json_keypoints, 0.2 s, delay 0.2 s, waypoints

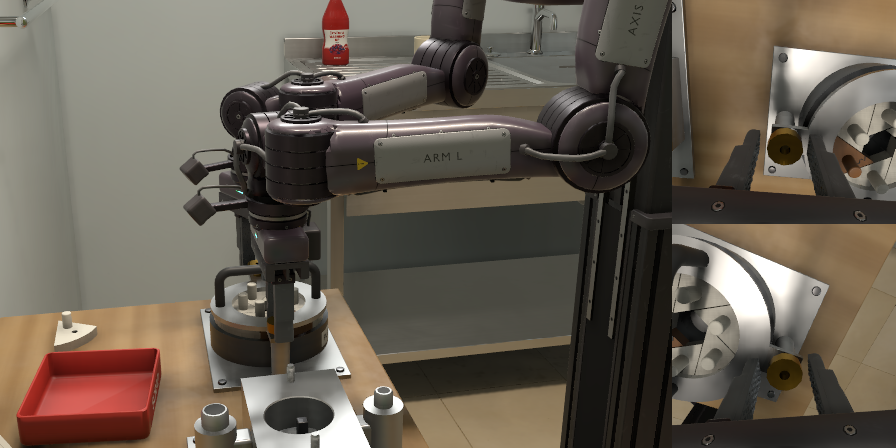R 409 -87 72, 0 0 -100, 44 -90 0, 41. L 409 93 73, 0 0 -100, 1 -100 0, 41. Base. Camera 540 959 490, -21 -92 -32, -98 22 0
{"right": {"points": [409.3, -87.3, 192.3, 395.7, -59.9, 72.3, 422.9, -114.7, 72.3]}, "left": {"points": [408.5, 92.6, 192.5, 409.3, 62.1, 72.5, 408.4, 123.3, 72.5]}, "base": [0.0, 0.0, 0.000]}

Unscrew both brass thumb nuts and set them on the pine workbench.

{"right": {"points": [408.5, -88.4, 191.7, 412.4, -78.4, 71.7, 404.3, -98.0, 71.7]}, "left": {"points": [407.9, 92.2, 192.8, 400.2, 84.9, 72.8, 415.9, 99.2, 72.8]}, "base": [-0.5, -0.7, 0.000]}
